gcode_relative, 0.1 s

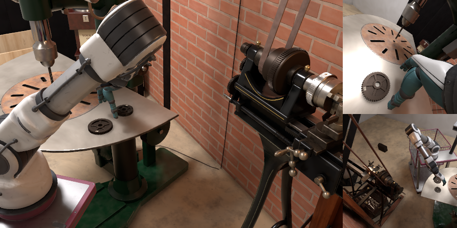R 681 -164 900, 2 1 -100, 66 75 2, 96, tips 15 -10 123, 21 104 125, 4 105 126, -12 105 122. Camera -241 -648 1568, 80 22 -56, 27 -96 0

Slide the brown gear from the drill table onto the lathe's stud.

G91 G1 X-11.9 Y3.7 Z-0.6 A0.0 B0.0 C1.8 S96.0
